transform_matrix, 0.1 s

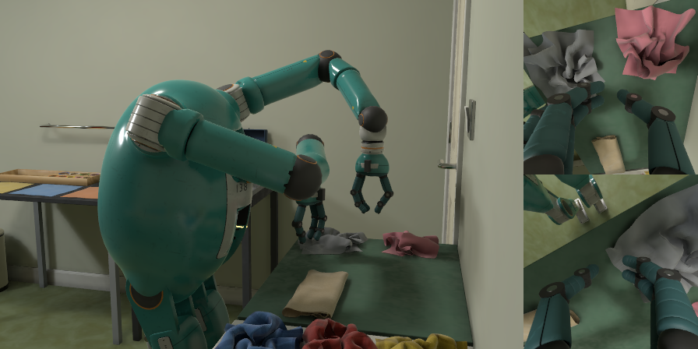R 282 108 871, -1 -1 -100, 40 92 -1, 33, tips 0 -26 145, 12 24 147, -12 24 146. L 439 183 941, 1 0 -100, 97 -26 1, 17, tips 0 18 145, 12 -17 146, -12 -17 147. Base. Camera 572 -1354 1299, -27 95 -17, 96 27 -1
right matrix: -0.915 0.403 -0.009 0.282 0.403 0.915 -0.011 0.108 0.004 -0.014 -1.000 0.871; gripper: 0.033; thumb: 0.000 -0.026 0.145; index: 0.012 0.024 0.147; middle: -0.012 0.024 0.146
left matrix: 0.260 0.966 0.009 0.439 0.966 -0.260 0.001 0.183 0.003 0.009 -1.000 0.941; gripper: 0.017; thumb: 0.000 0.018 0.145; index: 0.012 -0.017 0.146; middle: -0.012 -0.017 0.147
base: 0.000 0.000 0.000

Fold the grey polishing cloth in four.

right matrix: -0.881 0.474 -0.009 0.284 0.474 0.881 -0.004 0.119 0.006 -0.008 -1.000 0.868
left gripper: 0.018; index: 0.012 -0.017 0.147
